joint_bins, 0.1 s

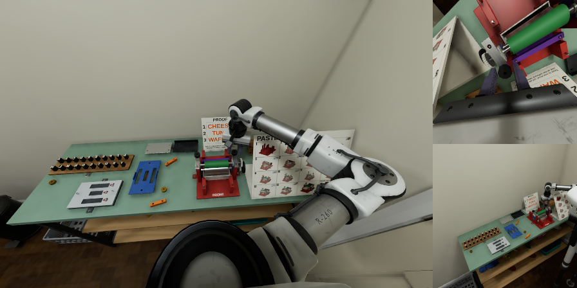R joints 74 94 -89 115 -86 90 -120, 666 -122 145, -1 0 -100, 32 95 0, 35. Torso joints 665. Base. Camera 249 -6 656, 68 -5 -73, -8 -100 0

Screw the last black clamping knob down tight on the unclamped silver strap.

128 128 128 128 128 128 133 39 128 128 128 128
